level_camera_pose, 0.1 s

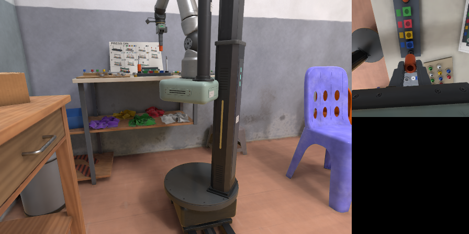R -104 -142 1454, -1 100 0, -23 0 97, 23. Base. Camera 876, 0 26 97, 100 1 0
R474465613499600500477500597023 B500500500

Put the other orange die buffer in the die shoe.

R482467615500600500477500597000
